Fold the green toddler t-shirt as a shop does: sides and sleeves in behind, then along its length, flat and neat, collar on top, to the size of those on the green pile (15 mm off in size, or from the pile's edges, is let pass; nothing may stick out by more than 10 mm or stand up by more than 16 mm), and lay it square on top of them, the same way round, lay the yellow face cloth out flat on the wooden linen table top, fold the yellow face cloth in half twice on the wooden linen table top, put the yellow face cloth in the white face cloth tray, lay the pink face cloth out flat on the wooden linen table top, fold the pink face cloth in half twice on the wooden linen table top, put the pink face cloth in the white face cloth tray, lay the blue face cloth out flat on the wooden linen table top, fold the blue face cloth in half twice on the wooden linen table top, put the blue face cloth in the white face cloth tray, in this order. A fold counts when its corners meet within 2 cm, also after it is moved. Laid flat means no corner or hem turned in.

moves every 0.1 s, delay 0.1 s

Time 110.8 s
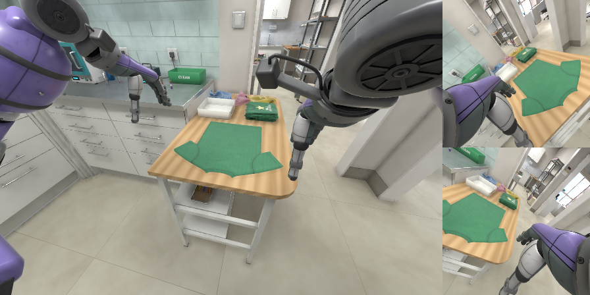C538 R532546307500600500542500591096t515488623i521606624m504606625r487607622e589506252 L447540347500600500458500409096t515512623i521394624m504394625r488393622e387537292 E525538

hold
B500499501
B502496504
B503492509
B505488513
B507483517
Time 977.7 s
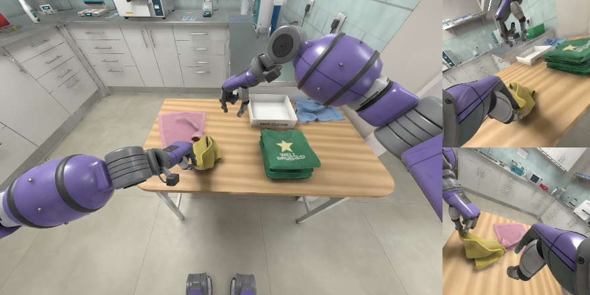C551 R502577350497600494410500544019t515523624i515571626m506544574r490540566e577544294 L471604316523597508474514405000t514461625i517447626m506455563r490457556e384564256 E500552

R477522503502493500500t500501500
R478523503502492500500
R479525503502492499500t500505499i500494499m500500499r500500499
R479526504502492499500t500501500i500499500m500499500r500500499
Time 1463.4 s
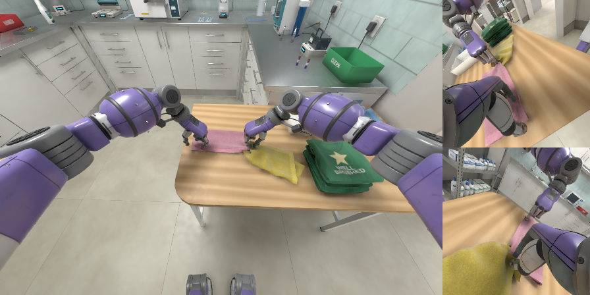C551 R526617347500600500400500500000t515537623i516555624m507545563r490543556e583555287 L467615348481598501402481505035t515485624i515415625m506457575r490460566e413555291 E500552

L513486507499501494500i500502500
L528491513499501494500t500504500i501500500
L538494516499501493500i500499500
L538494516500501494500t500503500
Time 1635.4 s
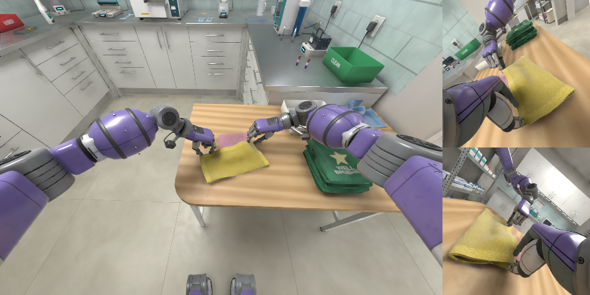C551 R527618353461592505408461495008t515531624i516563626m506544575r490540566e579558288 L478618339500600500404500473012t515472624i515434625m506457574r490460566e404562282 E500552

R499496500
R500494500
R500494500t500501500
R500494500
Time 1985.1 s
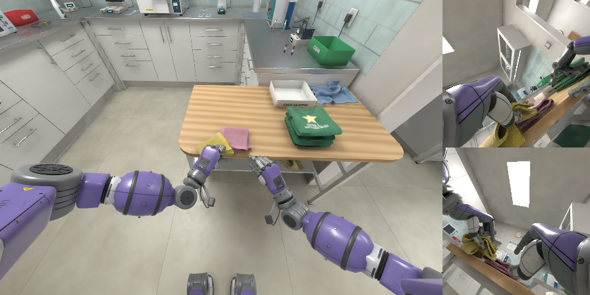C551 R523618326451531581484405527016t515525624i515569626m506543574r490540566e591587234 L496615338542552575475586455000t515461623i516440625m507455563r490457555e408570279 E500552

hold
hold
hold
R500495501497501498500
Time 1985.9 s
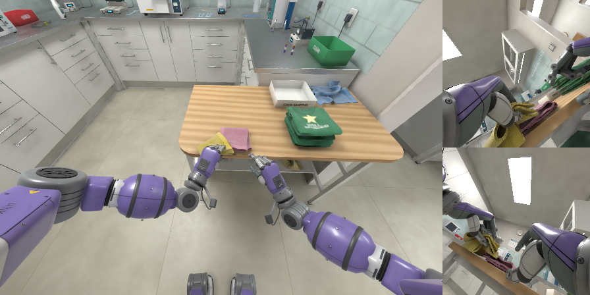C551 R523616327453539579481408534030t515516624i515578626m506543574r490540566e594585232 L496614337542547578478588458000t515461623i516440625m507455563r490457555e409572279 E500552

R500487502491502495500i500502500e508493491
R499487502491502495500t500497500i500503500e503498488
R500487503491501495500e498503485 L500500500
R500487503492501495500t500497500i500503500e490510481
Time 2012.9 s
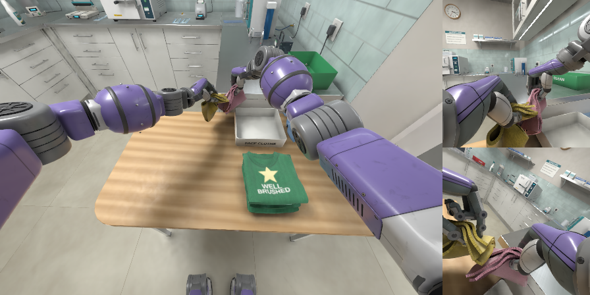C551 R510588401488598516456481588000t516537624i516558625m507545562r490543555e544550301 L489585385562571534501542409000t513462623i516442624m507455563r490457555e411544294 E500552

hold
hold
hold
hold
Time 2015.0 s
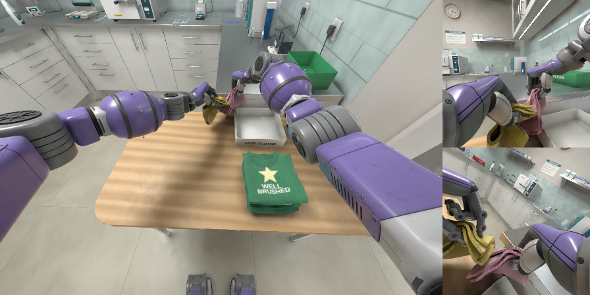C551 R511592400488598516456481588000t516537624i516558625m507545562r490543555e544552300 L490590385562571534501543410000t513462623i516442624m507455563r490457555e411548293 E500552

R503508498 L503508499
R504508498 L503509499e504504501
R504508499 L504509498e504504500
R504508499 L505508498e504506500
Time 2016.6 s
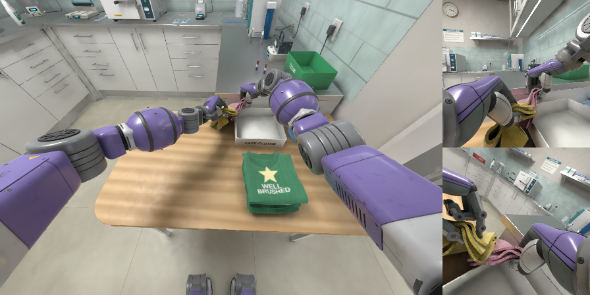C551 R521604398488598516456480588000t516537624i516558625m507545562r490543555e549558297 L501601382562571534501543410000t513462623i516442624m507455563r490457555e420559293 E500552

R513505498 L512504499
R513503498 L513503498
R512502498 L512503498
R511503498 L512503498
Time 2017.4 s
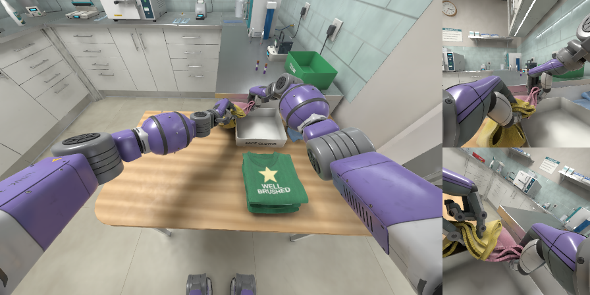C551 R531606396488598517456480587000t516537624i516558625m507545562r490543555e555561295 L511604381562571534501542409000t513462623i516442624m507455563r490457555e427562294 E500552

R511502498 L510502498499500499500e507498503
R509502497501500501500 L510502498e507498503
R509501497 L509501499499500500500e507499502
R510502498 L510502498499500500500e508501501
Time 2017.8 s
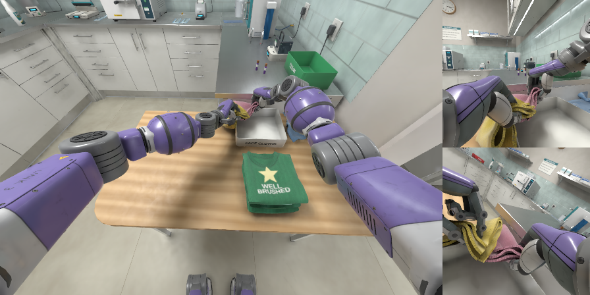C551 R535607395487598518456478587000t516537624i516558625m507545562r490543555e558563294 L514605380563571533501541409000t513462623i516442624m507455563r490457555e430562295 E500552

R510501498501500500500 L510501498
R509501498 L510501498499500500500
R509501498 L509501498
R509501498 L509500498499500499500
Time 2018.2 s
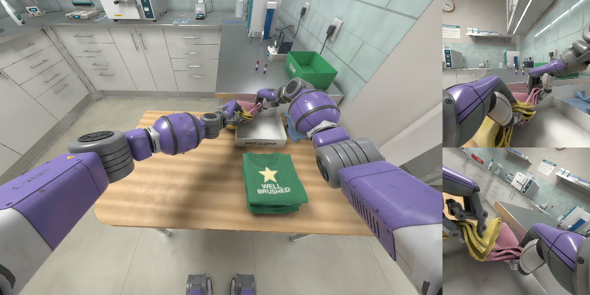C551 R539607395487597519456477587000t516537624i516558625m507545562r490543555e561565292 L519605379563571532501540408000t513462623i516442624m507455563r490457555e434562295 E500552

R509501498501500501500 L508501498
R507500498 L507500499
R506500499 L507500499
R506501499 L506500498499500500500
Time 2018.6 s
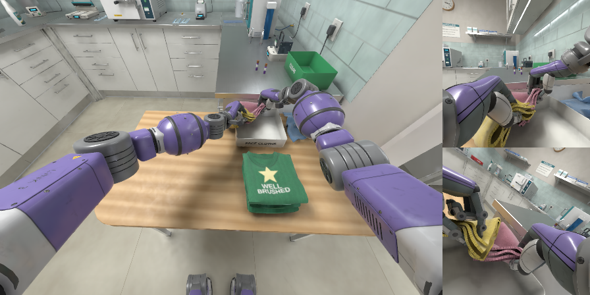C551 R542608394486597520456476587000t516537624i516558625m507545562r490543555e563566291 L522605379563571532502540408000t513462623i516442624m507455563r490457555e436562295 E500552

R507501499 L506500498
R506500498 L505500499
hold
L501500500
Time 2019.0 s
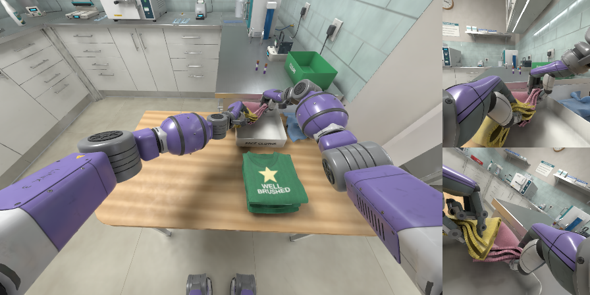C551 R545608393486597520456476587000t516537624i516558625m507545562r490543555e564566291 L524605378563571531502539408000t513462623i516442624m507455563r490457555e437562295 E500552

hold
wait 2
R501500499501501500500 L501500499
R502499497502501501500 L502500497
R503499495502502501500 L503500495499500499500
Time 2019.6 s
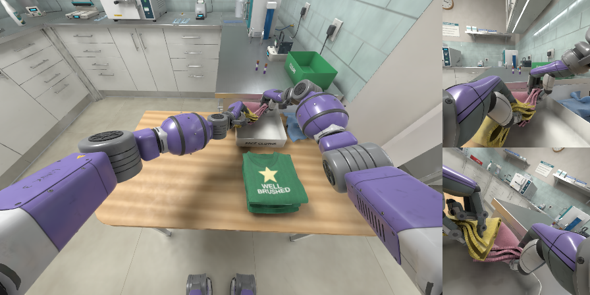C551 R545608393486597521457475587000t516537624i516558625m507545562r490543555e565567289 L524605378563571531502539408000t513462623i516442624m507455563r490457555e438562295 E500552

R504499494502502501500 L503499495
R504499493502502501500 L503499494
R504500492503503501500 L503500494499500500500
R504499492503503501500 L503500493
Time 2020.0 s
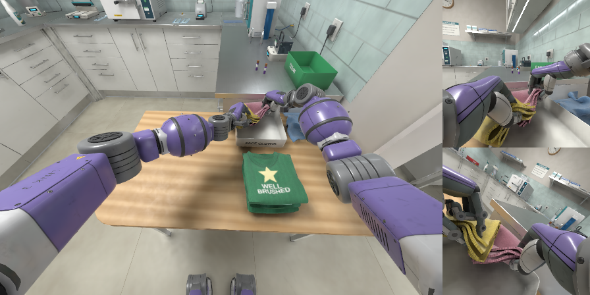C551 R546607391485596524460472587000t516537624i516558625m507545562r490543555e567571286 L525605375564571530502538407000t513462623i516442624m507455563r490457555e437563295 E500552

R504499492503503501500 L503499493499500500500
R504499492503503502500 L504500492498500499500
R504500490503503502500 L504500491
R504500490503503501500 L503500492
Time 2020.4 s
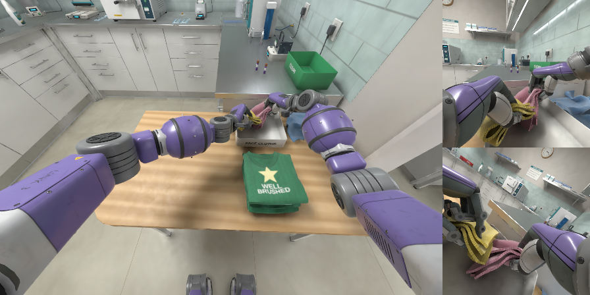C551 R548607388485594529465467588000t516537623i516558625m507545562r490543555e570576281 L527605372564571529502536407000t513462623i516442624m507455563r490457555e436563295 E500552

R503500490504504501500e509510485 L503499492499500500500e498498501
R503501491503504501500 L503500491e498498501
R503501490503504501500 L503500491499500499500e498499500
R502500491503503501500 L503501492499500499500e498501499
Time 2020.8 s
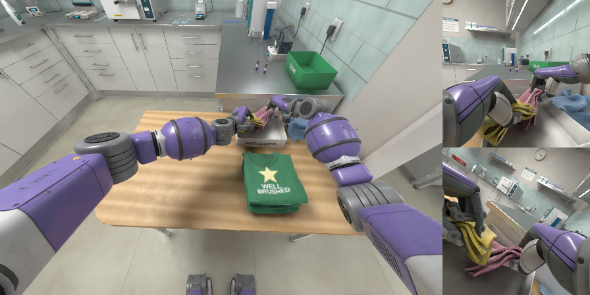C551 R549607384485593534470463588000t516537623i516558625m507545562r490543555e573580274 L528605369564571528503535406000t513462623i516442624m507455563r490457555e435563295 E500552

R502500490503503501500 L502501492
R502501491503503501500 L501502492499500500500
R502501492503503501500 L502501493
R502500493503503501500 L501501493499500500500
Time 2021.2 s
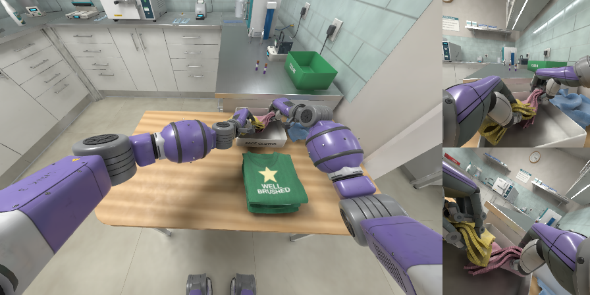C551 R550607380486591539474459587000t515537623i516558625m507545562r490543555e574584269 L529605366565571527503534406000t512462623i516442624m507455563r490457555e434564294 E500552

R502501493502503501500 L501501494499500499500
R500501494502502500500 L501501494
R500501495501502500500 L501500495499500500500
hold
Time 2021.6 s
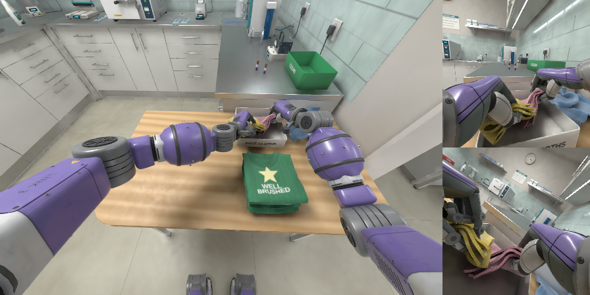C551 R550607378487590542478456587000t515537623i516558625m507545562r490543555e575587265 L529606363566571527503533406000t512462623i516442624m507455563r490457555e434565294 E500552

hold
R500500500 L500501500
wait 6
R500501500
R500502500 L500501500499500499500
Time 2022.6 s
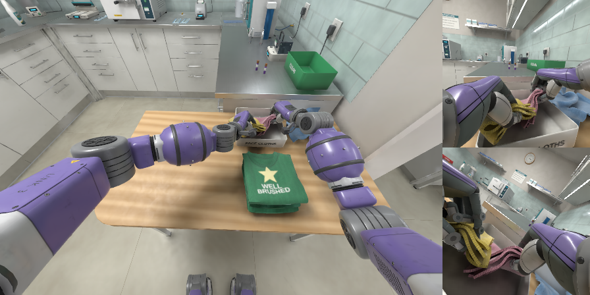C551 R551607377487590542478456587000t515537623i516558625m507545562r490543555e574587264 L529606363565571526503532405000t512462623i516442624m507455563r490457555e433564294 E500552

R500504500500501500500 L500502501
R499504500 L500503501498500499500
R499504500 L500503501498500499500
R500505501499501500500 L500503501498500499500
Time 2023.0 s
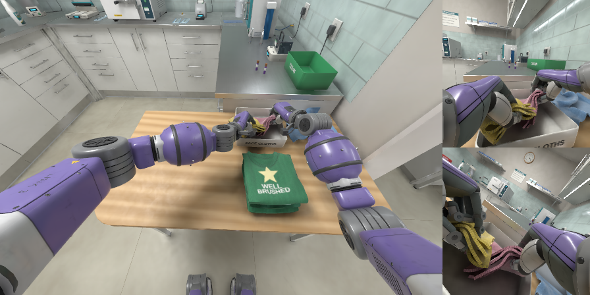C551 R550609377487590542479456587000t515537623i516558625m507545562r490543555e574588264 L530607363566571525504530405000t512462623i516442624m507455563r490457555e434565294 E500552

R500506501 L500503501498500499500
R500506501 L500503501498500499500
R500506500500501500500 L500503501498500499500
R500506500 L500503500498500499500
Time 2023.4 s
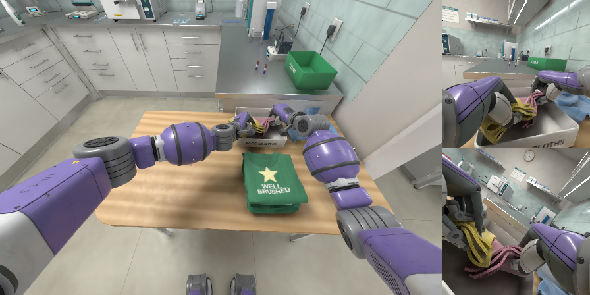C551 R551611377488590542480457588000t515538623i516558625m507545562r490543555e573588264 L530608363567570523504528404000t512462623i516442624m507455563r490457555e434565294 E500552

R500505500499501500500 L500503501498500499500
R500505500499501499500 L500504501498500499500
R499505501 L500504501498500499500
R499506501500501500500 L500503501498500499500
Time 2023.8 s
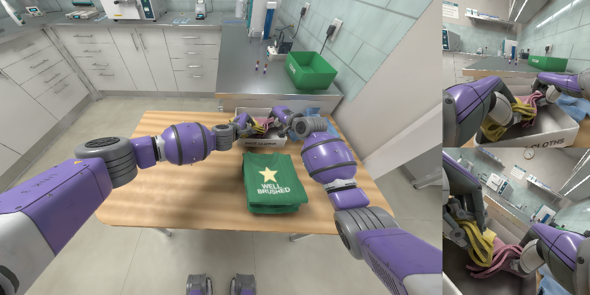C551 R551613377489591541481458589000t515537623i516558625m507545562r490543555e572588264 L530609363568570521504525403000t512462623i516442624m507455563r490457555e435565294 E500552

R500505500499501500500 L500502501498500499500
R500505500499501500500 L500502501498500500500
R500504500 L500503501498500500500
R500503500500501500500
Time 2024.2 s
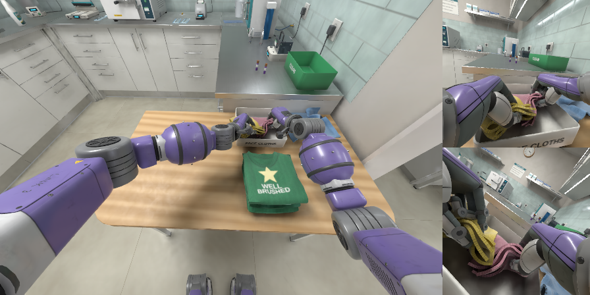C551 R550615378489591540482458589000t515537623i516558625m507545562r490543555e571589264 L530610364569570519504522403000t512462623i516442624m507455563r490457555e435565294 E500552

R500502500
hold
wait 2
R500500499499500500500
Rt502512496i502487495
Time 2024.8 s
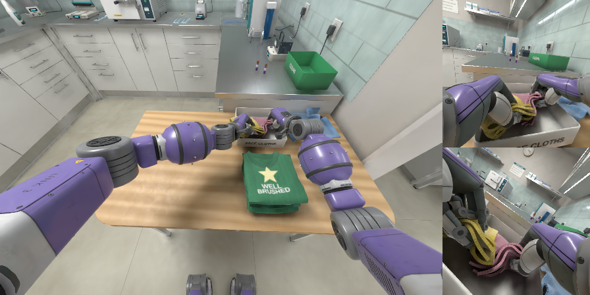C551 R550616378490591540483459589000t515537623i516558625m507545562r490543555e570589264 L530611364569570519504522402000t512462623i516442624m507455563r490457555e435565294 E500552

R501500499498500499500t501510497i501489496
R501500499t501508498i501490497
R500499498498500499500t501505498i501493498m500500502r500499503
R500500498498500499500t501499500i500499500m500499507r500499505
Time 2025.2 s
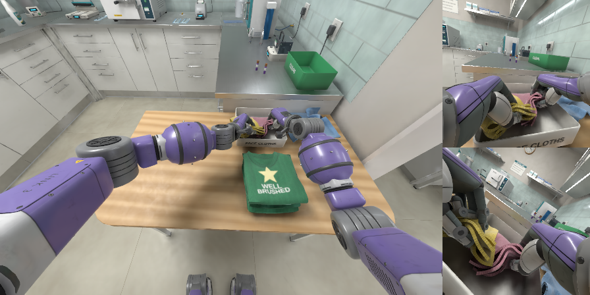C551 R551616377490592538483461590000t515537624i516559625m507545562r490543555e571589264 L530611364569570519504522402000t512462623i516442624m507455563r490457555e435565294 E500552

R500500499498500499500t500493500i499505500m500500507r500496507
R500500499498500499500t500495501i499504500m500499509r500498507
R500500498t500492501i499508500r500499506
R500499498499500499500t501496500i500504500
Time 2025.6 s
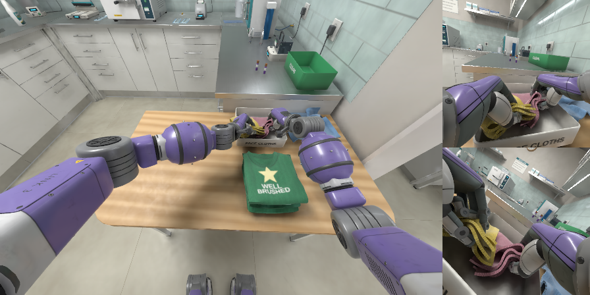C551 R551616376492593536482464591007t514531624i515563625m507544570r490539563e571589264 L530611364569570519504522402000t512462623i516442624m507455563r490457555e435565294 E500552

R500500498498500499500t501494500i500505500
R500499499498500499500t500499500i500501500
R500500499498500499500t500496500i500504500
R501499498498500499500t500498500i500502500
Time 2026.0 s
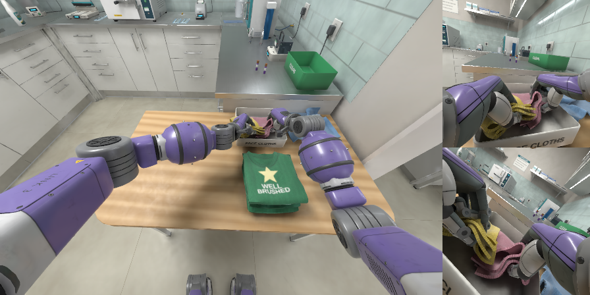C551 R551616375493594533482466592015t515525625i515568625m507543574r490540566e571588265 L530611364569570519504522402000t512462623i516442624m507455563r490457555e435565294 E500552

R501499498497500499500t500495500i500505500
R501499498497500499500t500498500i500502500
R500499498497500500500t500495500i500505500
R500499498497500500500t500498500i500502500
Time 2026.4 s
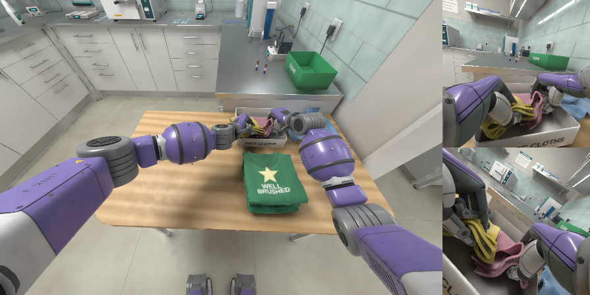C551 R551616375494595530481469593021t515522624i515572625m507543574r490540566e571588265 L530611364569570519504522402000t512462623i516442624m507455563r490457555e435565294 E500552

R500499499497500499500t500495500i500505500
R500499499497500499500t500498500i500502500
R501499498t500495500i500505500
R501499498497500500500t501498500i500502500
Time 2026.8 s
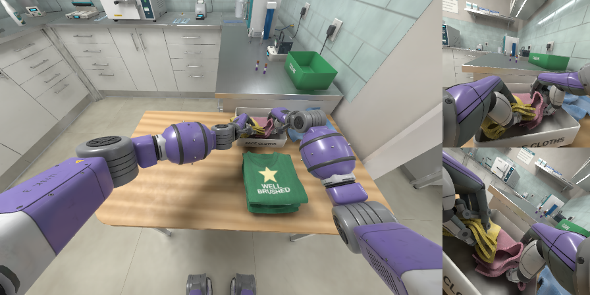C551 R551615374495596526481473594027t515517624i515576625m507543574r490540566e571587266 L530611364569570519504522402000t512462623i516442624m507455563r490457555e435565294 E500552

R501499498497500499500t501495500i500505500
R500498499497500499500t500498500i500502500
R500500498497500499500t500494500i500505500
R500499498497500500500t500496500
